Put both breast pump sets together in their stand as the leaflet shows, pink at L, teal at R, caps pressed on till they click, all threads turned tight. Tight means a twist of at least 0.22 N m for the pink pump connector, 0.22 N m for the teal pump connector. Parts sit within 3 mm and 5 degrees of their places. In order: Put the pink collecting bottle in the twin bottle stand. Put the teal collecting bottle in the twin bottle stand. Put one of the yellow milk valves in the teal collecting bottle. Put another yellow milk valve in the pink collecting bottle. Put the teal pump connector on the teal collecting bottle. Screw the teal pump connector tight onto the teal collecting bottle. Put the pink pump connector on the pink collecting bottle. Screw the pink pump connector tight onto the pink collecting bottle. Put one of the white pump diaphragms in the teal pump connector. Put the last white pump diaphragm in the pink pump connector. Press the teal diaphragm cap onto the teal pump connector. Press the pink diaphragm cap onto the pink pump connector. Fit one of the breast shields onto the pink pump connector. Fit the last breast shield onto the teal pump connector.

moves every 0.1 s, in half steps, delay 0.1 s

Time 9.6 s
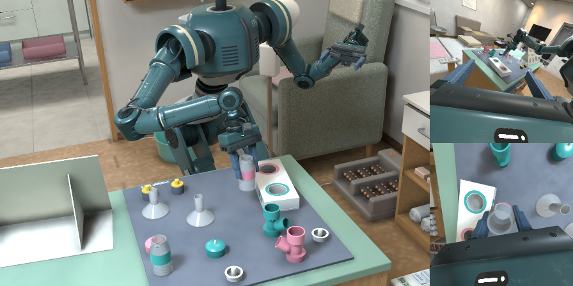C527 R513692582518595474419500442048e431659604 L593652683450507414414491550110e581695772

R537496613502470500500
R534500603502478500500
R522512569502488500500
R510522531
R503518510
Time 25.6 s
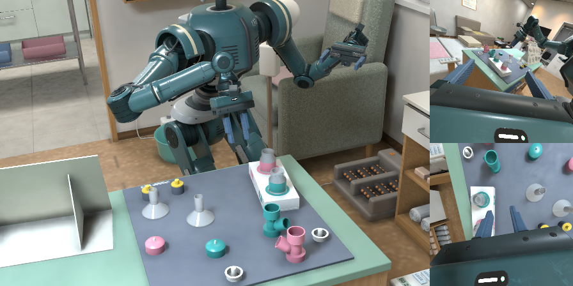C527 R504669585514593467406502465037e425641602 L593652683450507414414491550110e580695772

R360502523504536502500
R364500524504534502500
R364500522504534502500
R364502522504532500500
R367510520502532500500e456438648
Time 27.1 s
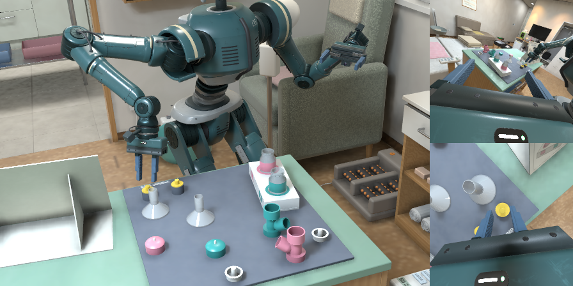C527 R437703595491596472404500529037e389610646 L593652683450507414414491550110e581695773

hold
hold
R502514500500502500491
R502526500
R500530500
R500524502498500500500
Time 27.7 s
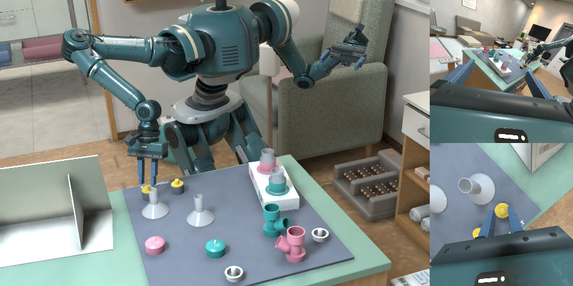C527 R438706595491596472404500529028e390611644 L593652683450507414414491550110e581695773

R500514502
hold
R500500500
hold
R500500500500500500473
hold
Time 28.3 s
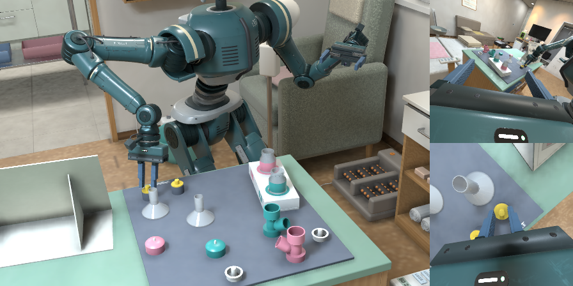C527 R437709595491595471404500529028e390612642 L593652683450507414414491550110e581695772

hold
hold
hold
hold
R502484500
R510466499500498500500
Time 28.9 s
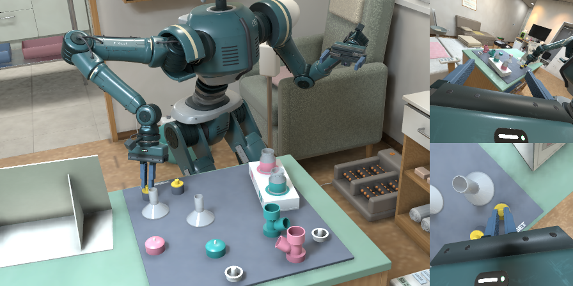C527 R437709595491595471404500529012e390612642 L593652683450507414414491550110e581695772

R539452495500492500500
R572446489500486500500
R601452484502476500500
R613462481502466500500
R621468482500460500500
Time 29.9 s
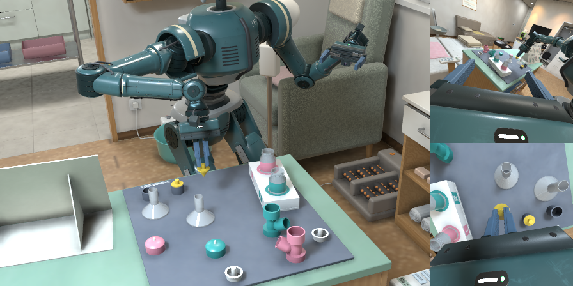C527 R484689589507595471403500478012e406631615 L593652683450507414414491550110e581695773

R621468482500456498500e594536437
R621468484498460498500
R617468484498466500500
R604476486500476500500
R572496491500488500500
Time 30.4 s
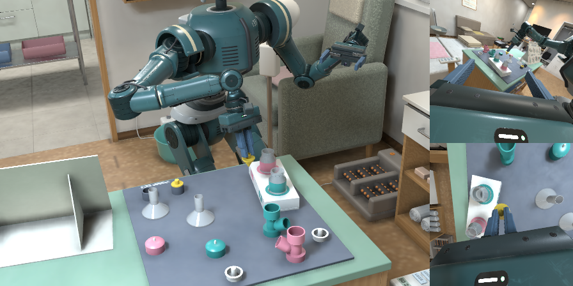C527 R516680585518595475419500442012e432641599 L593652683450507414414491550110e581695773

R535516494
R510516497
R502506498500500498500
hold
hold
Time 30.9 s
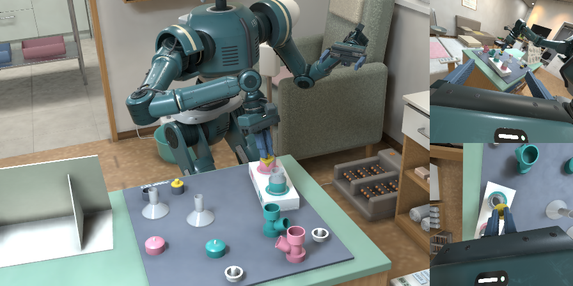C527 R526681583519595476422500437012e442643596 L593652683450507414414491550110e581695772

hold
R510502499
R521504496
R531508494
R533516494
R523526497
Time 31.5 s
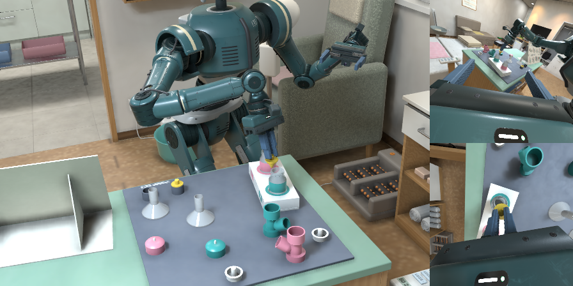C527 R529682583519595477422500437012e446644595 L593652683450507414414491550110e581695772

R508534499
R502528498
R500520500
R500512500
R498512500
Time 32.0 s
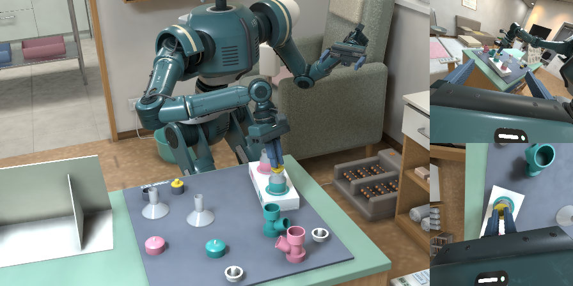C527 R533689582519595477422500437012e448647595 L593652683450507414414491550110e581695772

hold
hold
hold
R500500500500500500517
hold
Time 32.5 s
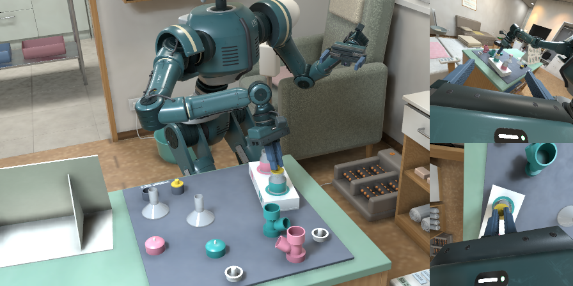C527 R533690582519595477422500437012e448647596 L593652683450507414414491550110e581695772

hold
hold
hold
hold
R489492505500502500500
R471484509500504500507
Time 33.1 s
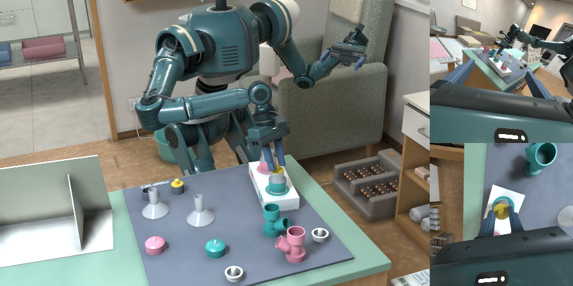C527 R533690582519595477422500437029e448647596 L593652683450507414414491550110e581695772

R431494518500512500500
R396510526500522500500
R375520531502532500500
R369522535502540502500
R369522537504544502500
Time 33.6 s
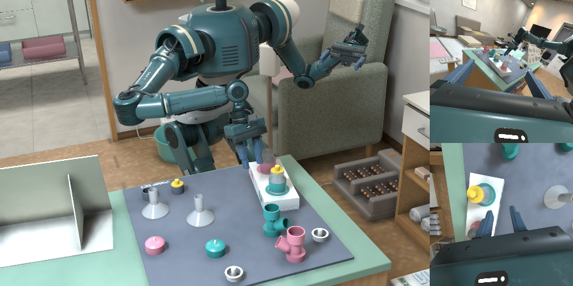C527 R516690586517595474415501447036e429644601 L593652683450507414414491550110e581695772

R365522536504548502500
R365522536504546502500
R367524536502542502500
R373522535502534502500e426420594
R381522532502526502500e440426596
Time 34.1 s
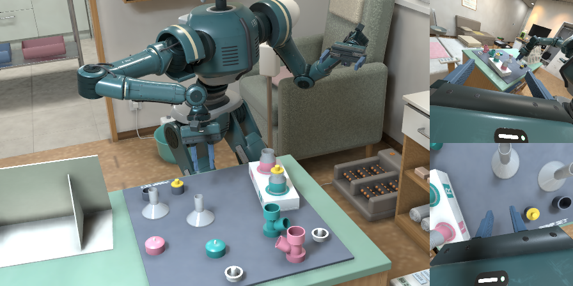C527 R477696596504596473401501489036e402627619 L593652683450507414414491550110e581695772

R419528522502516500500
R458532511
R486524502
hold
hold
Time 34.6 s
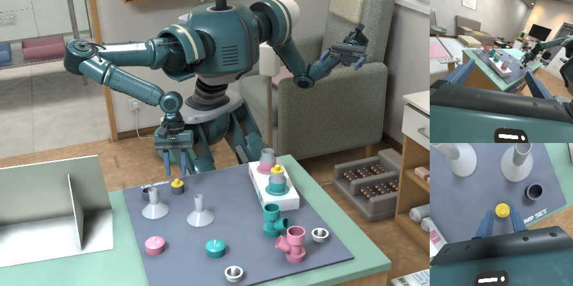C527 R459703601500596473400500502036e394616633 L593652683450507414414491550110e580695773

hold
hold
R500514502500500500491
R500526504
R500530504
R500524502
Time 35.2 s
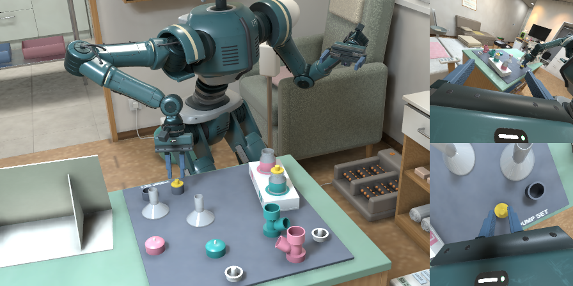C527 R459706602500596474400500502027e394617631 L593652683450507414414491550110e580695773

R500514500
R500504500
hold
hold
R500500500500500500473
hold
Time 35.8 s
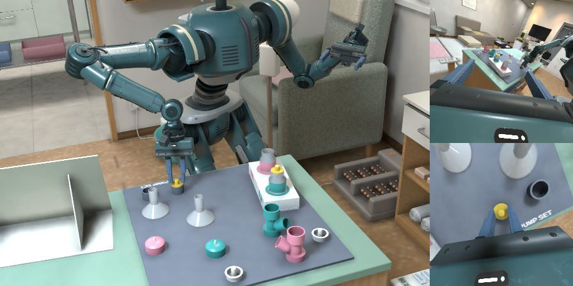C527 R459709602500596474400500502027e395618630 L593652683450507414414491550110e580695773

hold
hold
hold
hold
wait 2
R502482500
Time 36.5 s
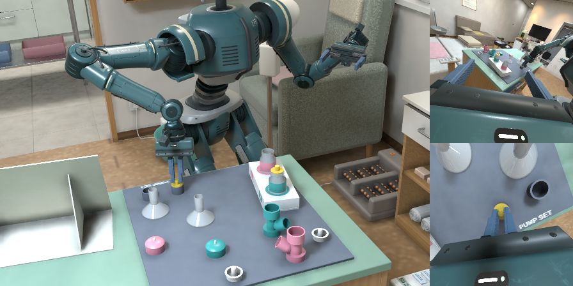C527 R459709602500596474400500502012e395618630 L593652683450507414414491550110e580695773

R510462497
R544448489500490500500
R583444480500476500500
R612448471500462500500
R622458470502452500500
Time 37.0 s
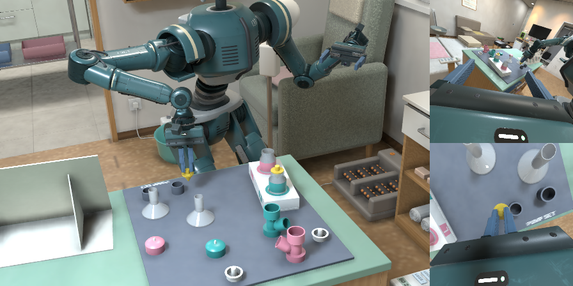C527 R471698599503596473401500490012e397621626 L593652683450507414414491550110e580695773

R627460481502444500500
R627458497500440500500
R626454523498440500500
R617452546500444498500
R605452561500452498500e607524448
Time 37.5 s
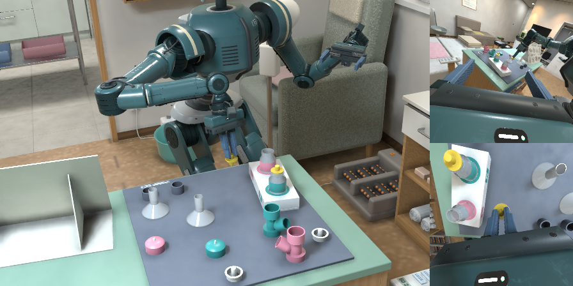C527 R504686599515596478419500441012e419639605 L593652683450507414414491550110e580695772

R591458563500464500500e604510456
R563482548500478500500e578510473
R535508526
R513516510
hold
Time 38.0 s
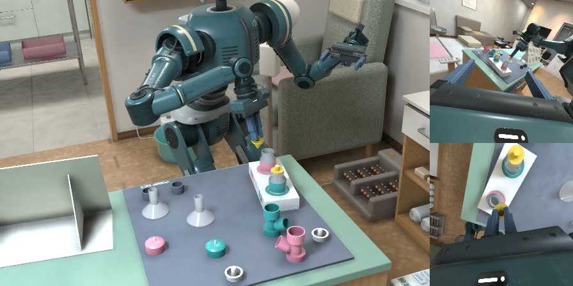C527 R521681611519597483434500425012e441644596 L593652683450507414414491550110e581695772

hold
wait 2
R510500501
R522502503
R532508502498500500500
R534516502498500498500
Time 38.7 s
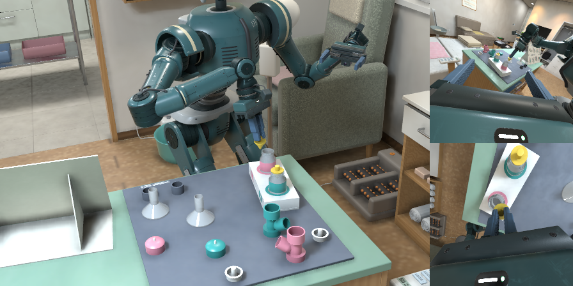C527 R524682612520596483434500425012e444645596 L593652683450507414414491550110e581695772

R522528503
R508534501
R502528498
R500518500
R500512500
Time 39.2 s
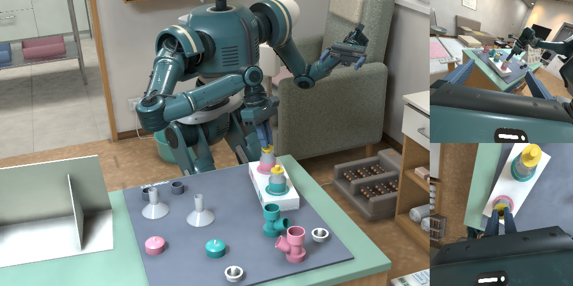C527 R529688612521596482434500425012e448649596 L593652683450507414414491550110e581695772

R500510500
R500506500
hold
R500502500
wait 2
R500502500500500500517
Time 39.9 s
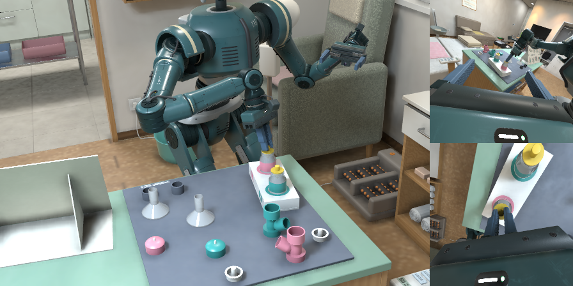C527 R529690612521596482434500425012e448649596 L593652683450507414414491550110e581695772

hold
hold
hold
hold
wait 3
R498484498500498500500
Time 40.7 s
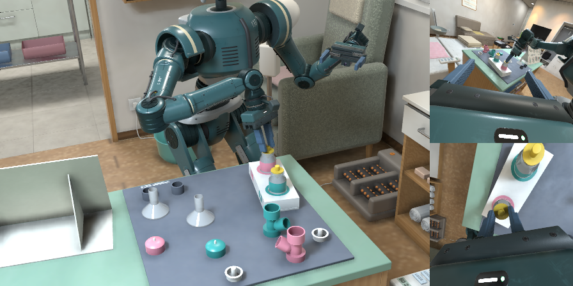C527 R529691612521596482434500425029e448649596 L593652683450507414414491550110e581695772

R499468490500490502537
R501466462502472504500
R500474432505450505500
R496484415505430507500
R495492409505418509500
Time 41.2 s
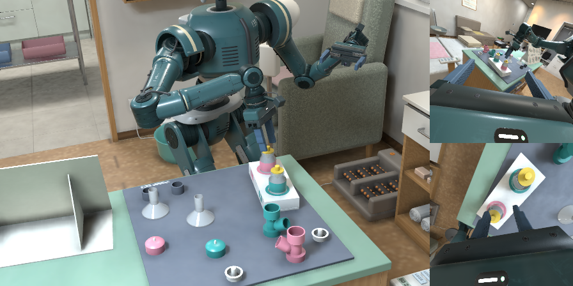C527 R529684602522597489456500410053e445646596 L593652683450507414414491550110e581695772

R497498409503410510500
R496500413501404510500
R494500415497402510500
R494502417495402509500
R494502415493402509500
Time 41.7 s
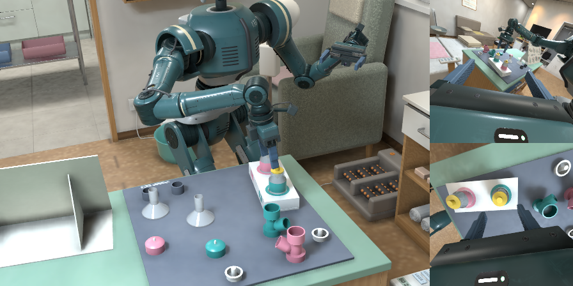C527 R528684580515599505529500404066e448643595 L593652683450507414414491550110e581695772

R495502409491400509500
R496500401489402507500
R494502397487404505500
R495522411488416503500
R498548435490434503500
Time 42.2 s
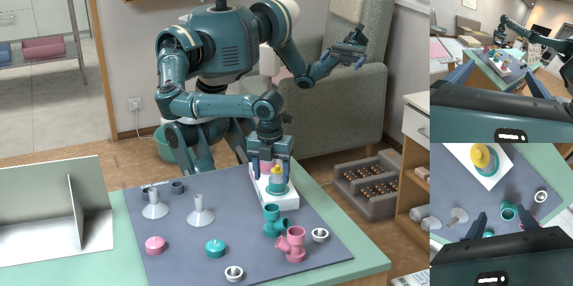C527 R526684552502600504595499470066e463639593 L593652683450507414414491550110e581695772

R499556462492460503500
R500548484496482502500
R500530496
hold
hold
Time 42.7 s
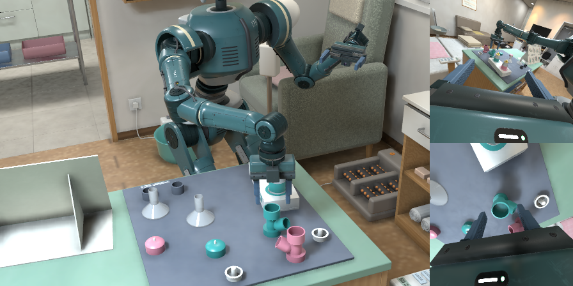C527 R526695546500600500600500495066e469641594 L593652683450507414414491550110e581695772

hold
hold
R497518496500500500491
R495534493
R495538495
R498528498
